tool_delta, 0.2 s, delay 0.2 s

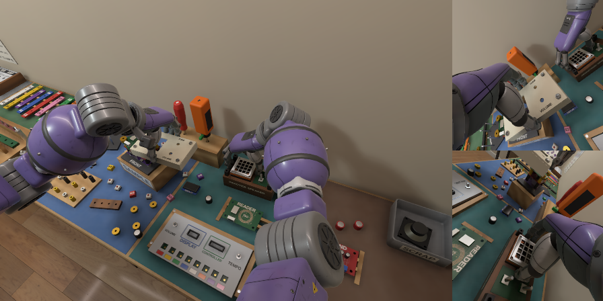R 8 566 453, 0 100 0, -90 0 43, 68, tips 15 5 124, 24 88 126, 6 88 126, -10 40 66. L -184 443 433, -12 99 8, -46 1 -89, 75, tips 14 -3 125, 21 -93 126, 3 -92 125, -13 -91 121. Base. Camera 630, -5 74 68, 100 7 0

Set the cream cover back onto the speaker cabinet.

R500499475500499501501t500499500i500500500m500500500r500500500 L500500500500500500485t500475499i500512501m500508499r500503500 B500500500
